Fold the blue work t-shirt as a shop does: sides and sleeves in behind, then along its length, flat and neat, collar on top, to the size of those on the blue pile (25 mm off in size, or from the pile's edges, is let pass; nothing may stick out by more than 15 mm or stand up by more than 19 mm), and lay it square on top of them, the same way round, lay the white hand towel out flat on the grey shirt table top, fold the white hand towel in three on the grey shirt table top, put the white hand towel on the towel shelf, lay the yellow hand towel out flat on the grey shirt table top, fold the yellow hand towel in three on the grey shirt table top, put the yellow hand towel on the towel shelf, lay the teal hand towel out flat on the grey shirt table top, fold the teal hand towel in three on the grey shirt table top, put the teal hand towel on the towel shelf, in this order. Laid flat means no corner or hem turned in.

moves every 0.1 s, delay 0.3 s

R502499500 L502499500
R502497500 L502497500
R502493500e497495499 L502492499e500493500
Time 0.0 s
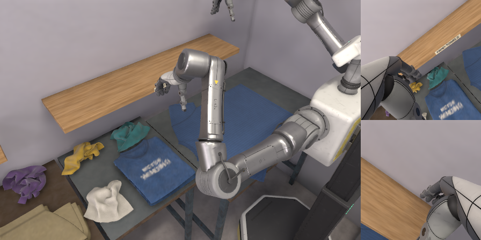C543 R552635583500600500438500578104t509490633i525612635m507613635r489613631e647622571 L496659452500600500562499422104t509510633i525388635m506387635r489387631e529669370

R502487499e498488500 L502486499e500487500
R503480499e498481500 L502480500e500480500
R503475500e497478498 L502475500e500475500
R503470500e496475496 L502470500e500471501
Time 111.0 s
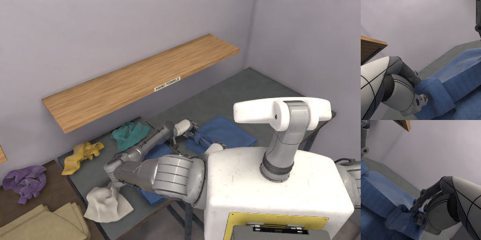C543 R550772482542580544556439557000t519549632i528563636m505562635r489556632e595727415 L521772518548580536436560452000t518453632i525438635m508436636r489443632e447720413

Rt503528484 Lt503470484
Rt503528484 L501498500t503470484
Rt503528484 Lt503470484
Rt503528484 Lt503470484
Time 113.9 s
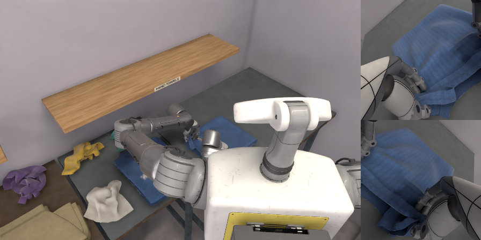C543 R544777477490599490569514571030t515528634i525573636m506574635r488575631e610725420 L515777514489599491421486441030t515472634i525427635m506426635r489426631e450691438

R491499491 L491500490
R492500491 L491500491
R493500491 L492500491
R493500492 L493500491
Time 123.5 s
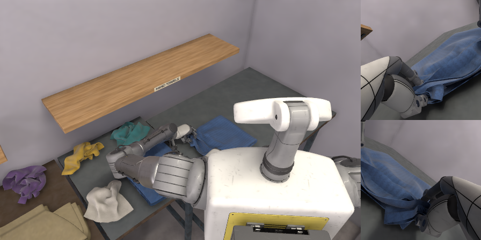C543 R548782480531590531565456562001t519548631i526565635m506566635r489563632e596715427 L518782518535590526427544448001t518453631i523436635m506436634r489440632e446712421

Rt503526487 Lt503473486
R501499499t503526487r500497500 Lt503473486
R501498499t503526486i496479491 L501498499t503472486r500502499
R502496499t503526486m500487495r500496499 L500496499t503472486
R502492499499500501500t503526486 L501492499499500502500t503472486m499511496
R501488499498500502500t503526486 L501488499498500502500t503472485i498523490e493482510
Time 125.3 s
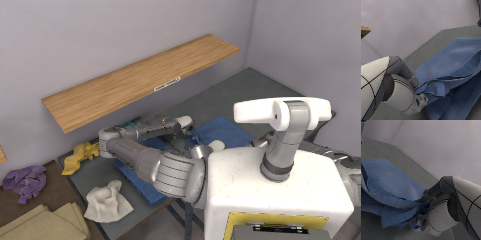C543 R548767479523594523569467565000t518549631i526565635m507565636r489561632e602701438 L518767518527594520423533445000t518453632i518436636m505438635r489443631e438692429

Rt503527485e499496502 Lt503471484
Rt503527485 Lt503471484
Rt503527485 Lt503471484
Rt503527485 Lt503471484
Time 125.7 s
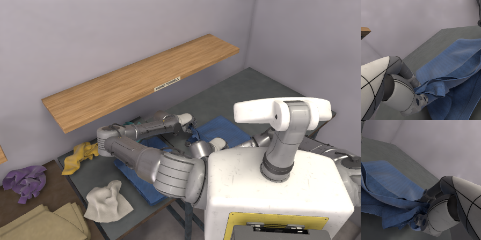C543 R548764479522595522569469566000t518548631i526565635m507565636r489561632e603698440 L517765517525595518423531444000t518453632i518436636m506438635r489443631e438690429

Rt503527485 Lt503471484
Rt503527485 L501498498500500501500t503471484
Rt503527485 Lt503471484
Rt503527485 Lt503471484
Rt503527485 L502499498t503471484
Rt503527485 Lt503471484
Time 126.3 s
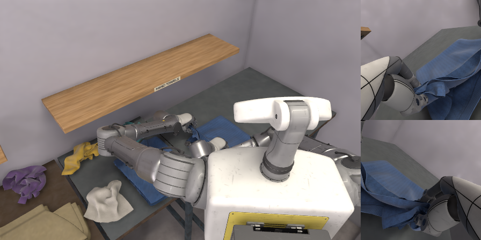C543 R548765479522595522569469566000t518548631i526565635m507565636r489561632e603698440 L517765517525595518423531444000t518453632i518436636m506438635r489443631e438690429

Rt503527485 Lt503471484
Rt503527485 Lt503471484
Rt503527485 Lt503471484
Rt503527485 Lt503471484
Rt503527485 Lt503471484
Rt503527485 Lt503471484
Rt503527485 Lt503471484
Rt503527485 L501500498t503471484
Rt503527485 L502503497499500501500t503471484
Rt503527485 L503506497t503471484
Rt503527485 L503508498499500502500t503471484
Rt503527485 L503510498499500503500t503471484
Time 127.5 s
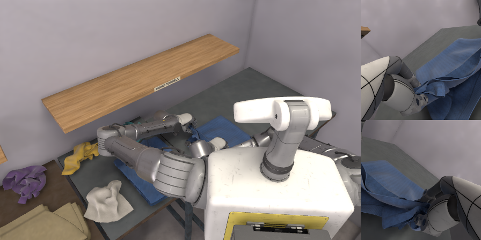C543 R548765479522595522569469566000t518548631i526565635m507565636r489561632e603698440 L517766517524595517423530444000t518453632i518436636m506438635r489443631e438691429

Rt503527485 L503511498499500503500t503471484
Rt503527485 L504511497498500502500t503471484
Rt503527485 L503510497498500502500t503471484
Rt503527485 L502509498499500502500t503471484
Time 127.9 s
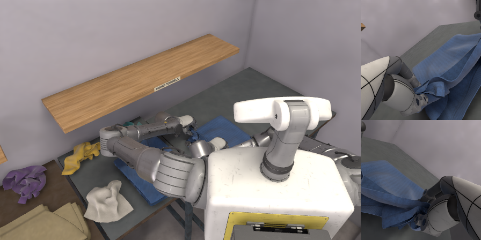C543 R548765479522595522569469566000t518548631i526565635m507565636r489561632e603698440 L518770517521596516422527444000t518453632i518436636m506438635r489443631e440693430

Rt503527485 L502509498499500502500t503471484
Rt503527485 L503509498499500502500t503471484
Rt503527485 L504507499499500502500t503471484
Rt503527485 L503505499499499502500t503471484
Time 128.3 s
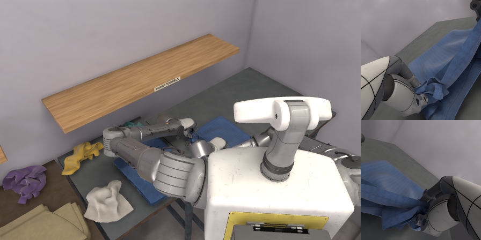C543 R548765479522595522569469566000t518548631i526565635m507565636r489561632e603698440 L518775517519597513421523443000t518453632i518436636m506438635r489443631e443694431

Rt503527485 L502503498499500502500t503473486m500509496
Rt503527485 L500501496498500504500t501484493i504518494m500506498r500497500
Rt503527485 L499499496496500505500t499501500i505507498m501500500r500493500
Rt503527485 L498499496496500506500t498513502i505497499m501495500r500491500
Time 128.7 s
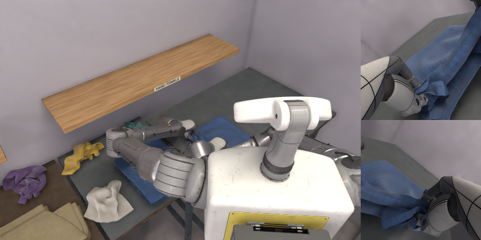C543 R548765479522595522569469566000t518548631i526565635m507565636r489561632e603698440 L519778517517598512421520443000t518453632i518436636m506438635r489443631e445696431

Rt503527485 L499498496496500506500t498509502i503499499m500499500r500495500
Rt503527485 L498498496496500506500t498511501i502495500m500496500r500495500
Rt503527485 L498497496495500506500t499504500m500498500r500497500
Rt503527485 L497497496495500507500t499505500i500495500m500495500r500495500
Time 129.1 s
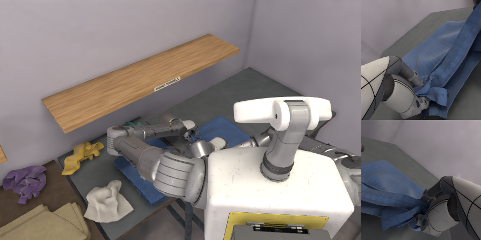C543 R548765479522595522569469566000t518548631i526565635m507565636r489561632e603698440 L518778515509599506419511442011t516463634i524435635m507435635r488435631e445694433

Rt503527485 L498497496496500506500t500501500i500498500m500498500r500498500
Rt503527485 L497498495t499504500i500496500m500495500r500495500
Rt503527485 L497499495500500500500t500502500m500497500r500497500
Rt503527485 L497499495502500498500t499505500i500495500m500495500r500495500
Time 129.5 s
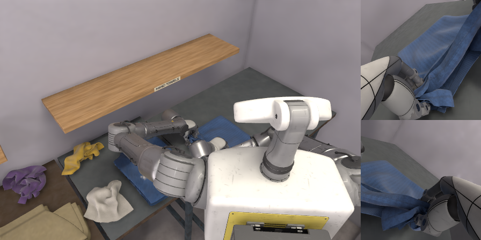C543 R548765479522595522569469566000t518548631i526565635m507565636r489561632e603698440 L516778514500600500419500441021t515468634i525431635m507431635r488430631e446691435

Rt503527485 L497500495504500496500t500502500i500498500m500498500r500498500
Rt503527485 L496502495506500492500t499505500i500495500m500495500r500496500
Rt503527485 L497503496507500490500t500502500i500498500m500498500r500498500
Rt503527485 L498504496508500489500t499505500i500495500m500495500r500495500
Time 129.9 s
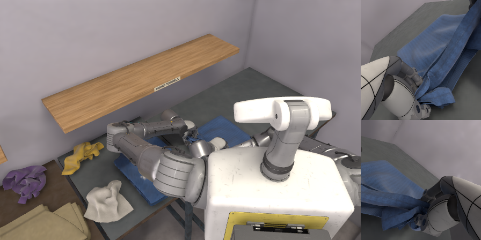C543 R548765479522595522569469566000t518548631i526565635m507565636r489561632e603698440 L514778513503600502419503442030t515472634i525426635m507426635r488425631e444692433

Rt503527485 L499503497508500490500t499507500i500493500m500493500r500493500
Rt503527485 L499503497507500491500t498510500i500491500m500491500r500491500
Rt503527485 L500502497506500492500t499509500i500492500m500492500r500492500e499499500
Rt503527485 L501500498
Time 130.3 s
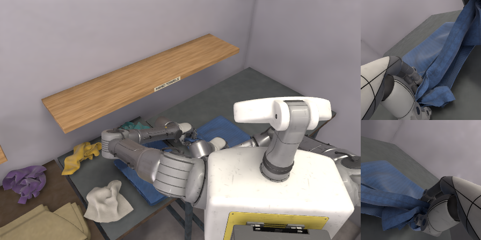C543 R548765479522595522569469566000t518548631i526565635m507565636r489561632e603698440 L514779512517598513421521443042t514478634i525420635m507420635r488420631e440695428

Rt503527485
Rt503527485
Rt503527485
Rt503527485
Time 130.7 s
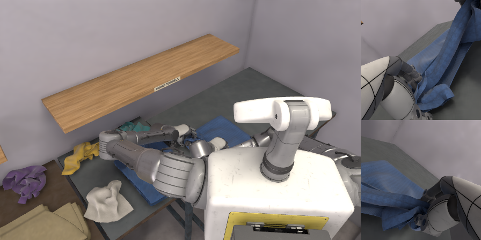C543 R548765479522595522569469566000t518548631i526565635m507565636r489561632e603698440 L513780513524595518422530444057t513486634i525413635m507412635r488412631e439695427

Rt503527485 Lt500502500
Rt503527485
Rt503527485
Rt503527485
Rt503527485 L502500498501500498500
Rt503527485 L503501499503499496500t500501500i500501500m500501500r500501500
Rt503527485 L504502500504499496500t500497500r500504500e504515494
Rt503527485 L506503501503500497500t501490500i499505500m500502500r500506500e506514497
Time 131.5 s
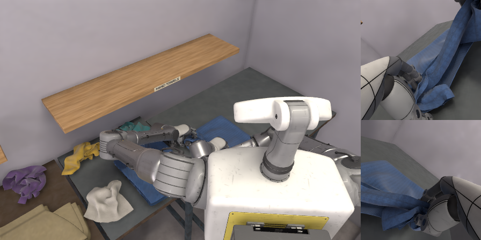C543 R548765479522595522569469566000t518548631i526565635m507565636r489561632e603698440 L514780513525595518423531445058t513486634i525412635m507412635r488412631e439695427

Rt503527485 L507504502t501480498i499510499m500505499
Rt503527485 L507503501501500498500t502472494i499516498m500509498r500504500
Rt503527485 L507501501t502477494i499514497m500510498r500505500
Rt503527485 L505498500t500491498i500508499m500507500r500507500
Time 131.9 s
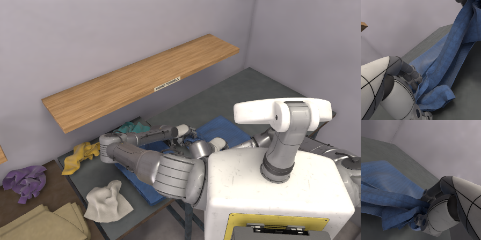C543 R548765479522595522569469566000t518548631i526565635m507565636r489561632e603698440 L514781513528594521424535445044t514476633i524418635m507415635r488417631e440698426

Rt503527485 L504498500501500499500t498502502i500500501m500502501r500504500
Rt503527485 L504499500501500499500t497511504i501496502
Rt503527485 L504499501501500499500t496518504i501491502m500496501r500496500
Rt503527485 L504499502501500499500t497516503i501491501m500496501
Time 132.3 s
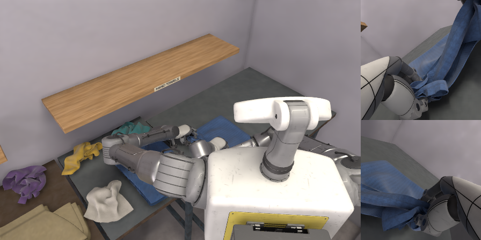C543 R548764479522595522569469566000t518548631i526565635m507565636r489561632e603698440 L516781515530593522425537446015t517458630i524431633m507425634r488424631e441700426

Rt503527485 L503499501t498512502
Rt503527485 L502501499501500500500t498511501
Rt503527485 L501501499t498512501
Rt503527485 Lt498512501
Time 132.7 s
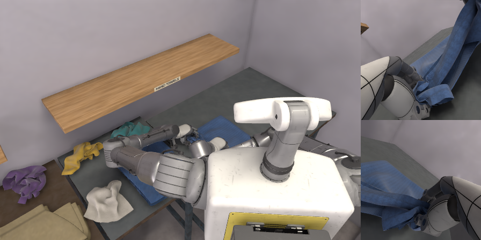C543 R548764479522595522569469566000t518548631i526565635m507565636r489561632e603698440 L518781515531592522425539446034t515471633i525421635m507421635r488420631e443703425

Rt503527485 Lt498513501
Rt503527485 Lt498514501
Rt503527485 L501502499499500502500t497515502
Rt503527485 L502503501498500503500t497516502i500499500m500499500r500499500
Rt503527485 L504504502496500506500t497518502i500498500m500498500r500498500
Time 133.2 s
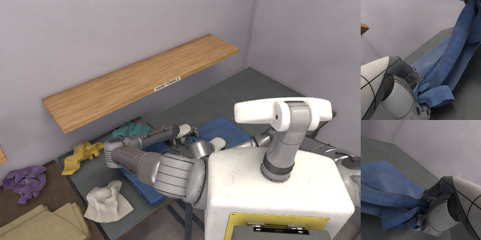C543 R548765479522595522569469566000t518548631i526565635m507565636r489561632e603698440 L518781516532592523425539446037t515473633i525420635m507421635r488420631e443703425

Rt503527485 L504505502494500510500t497517501i500499500
Rt503527485 L504506502493500511500t497519501i500498500m500498500r500498500e513479523
Rt503527485 L503507502494500510500e512493513
Rt503527485 L502507499495500508500t497516500e510500507
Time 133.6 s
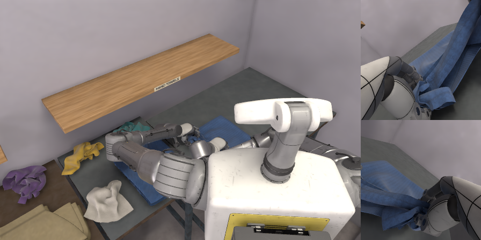C543 R548764479522595522569469566000t518548631i526565635m507565636r489561632e603698440 L519781516525595517423530444041t514477634i525419635m507419635r488418631e445694433

Rt503527485 L500507498496500506500t498512500m500500501r500501500e509500506
Rt503527485 L500506497t499502500r500503500
Rt503527485 L501505497500500500500t501488498i499506499m500503499r500505500
Rt503527485 L502505498t502474495i499514498m500506498
